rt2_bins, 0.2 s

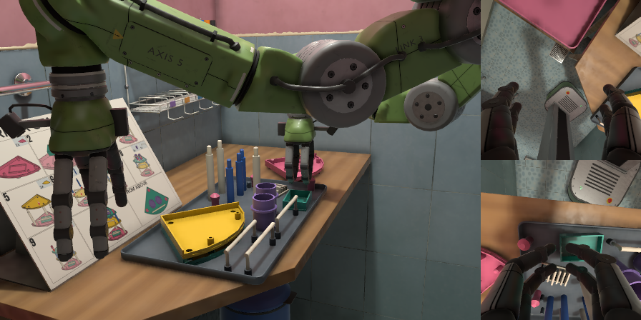R 446 -180 62, 0 0 -100, -38 93 0, 14, tips 18 -15 147, 18 15 146, -18 15 146, -18 -15 146. L 330 452 196, 0 0 -100, 71 -70 0, 126, tips 18 74 147, 18 -74 147, -18 -74 147, -18 74 147. Base. Camera -141 731 409, 63 -73 -27, -77 -64 -4

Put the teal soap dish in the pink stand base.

0 128 128 121 128 128 128 227 128 128 128 128 128 128 128 128 128 128 128 128 128 128 128 128 128 128 0 128 128 128 128 128 128 128 128 128 128 128 128 128 128 128
